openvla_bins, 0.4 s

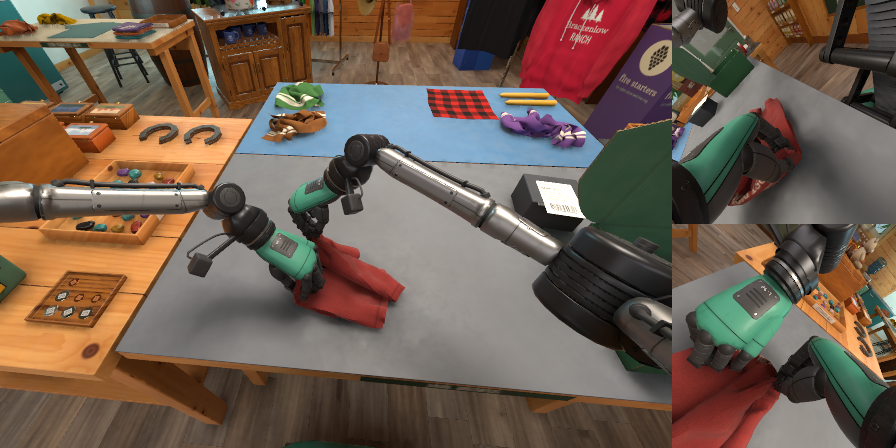R -52 19 590, 1 68 73, -100 -6 7, 0, tips 14 38 125, 18 51 126, 4 46 125, -13 47 122, -28 49 109. L -67 130 540, 8 70 71, -95 -17 27, 5, tips 14 -35 125, 21 -54 126, 4 -56 124, -13 -50 122, -28 -52 110. Base. Head 6 40. Camera 505, -1 -68 -73

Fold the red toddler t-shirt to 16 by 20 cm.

131 120 121 128 128 128 0 128 128 128 128 128 128 128 128 128 128 128 128 128 128 128 130 115 110 129 117 121 0 128 128 128 128 128 128 128 128 128 128 128 128 128 129 128 128 128 128 128 128
